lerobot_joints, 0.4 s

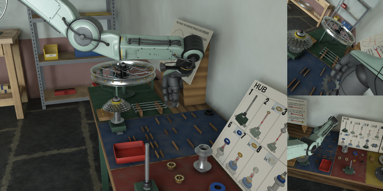R joints 10 41 47 36 -98 -104, 674 12 145, 0 1 -100, -10 99 1, 39, tips 19 28 149, 31 83 150, 8 88 150, -13 51 68. Torso joints 812. Base. Camera 402 -979 586, 15 91 -38, 99 -16 -1
{"j1.pos": 10.1, "j2.pos": 40.9, "j3.pos": 47.1, "j4.pos": 36.5, "j5.pos": -97.8, "j6.pos": -103.9, "grip.pos": 33, "thumb_x.pos": 18.6, "thumb_y.pos": 27.7, "thumb_z.pos": 148.8, "index_x.pos": 31.0, "index_y.pos": 83.3, "index_z.pos": 150.0, "middle_x.pos": 8.3, "middle_y.pos": 87.5, "middle_z.pos": 149.5, "ring_x.pos": -13.4, "ring_y.pos": 51.5, "ring_z.pos": 67.7, "t1.pos": 811.6, "forward.pos": 0.0, "left.pos": 0.0, "turn_left.pos": 0.0}

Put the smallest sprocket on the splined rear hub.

{"j1.pos": 10.1, "j2.pos": 41.2, "j3.pos": 45.3, "j4.pos": 36.3, "j5.pos": -96.6, "j6.pos": -104.8, "grip.pos": 21, "thumb_x.pos": 20.0, "thumb_y.pos": 38.9, "thumb_z.pos": 146.8, "index_x.pos": 30.0, "index_y.pos": 76.7, "index_z.pos": 148.4, "middle_x.pos": 8.3, "middle_y.pos": 83.7, "middle_z.pos": 148.7, "ring_x.pos": -13.3, "ring_y.pos": 50.7, "ring_z.pos": 68.2, "t1.pos": 826.4, "forward.pos": -0.1, "left.pos": 0.0, "turn_left.pos": 0.0}
